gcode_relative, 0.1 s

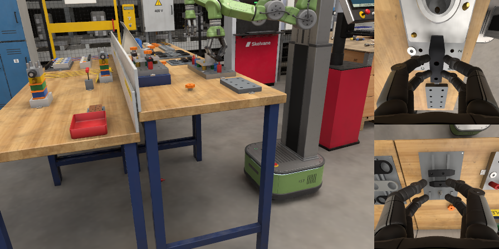R 528 -413 1070, 0 0 -100, 0 100 0, 36, tips 19 -26 146, 18 26 147, -18 26 146, -18 -25 146. L 541 103 989, -1 6 -100, -100 1 1, 23, tips 18 19 145, 18 -20 145, -18 -17 145, -18 17 145. Base. Camera 1121 1596 1225, -24 -90 -37, -96 27 -4

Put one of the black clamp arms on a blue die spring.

T1 G91 G1 X0.0 Y0.0 Z0.0 A0.0 B0.0 C0.0 S36.3
T2 G91 G1 X0.0 Y-0.4 Z0.4 A0.5 B-0.3 C0.0 S8.3
